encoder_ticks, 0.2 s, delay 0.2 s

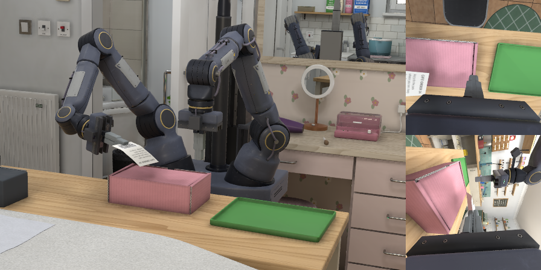R joints 20 27 9 105 69 63 -42, 505 -106 155, 30 94 -17, 4 16 99, 0. L joints -54 41 -58 79 14 78 0, 496 118 146, 0 0 -100, 1 100 0, 0. Torso joints 434. Base. Camera 2134 716 567, -92 -33 -21, -34 94 3
2279,2360,2155,3238,2829,2766,1568,0,1432,2514,1388,2950,2209,2933,2043,0,434,0,0,2048

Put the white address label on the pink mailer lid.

2204,2474,2178,3131,2714,2836,1622,0,1431,2512,1386,2952,2210,2931,2049,0,435,0,0,2048
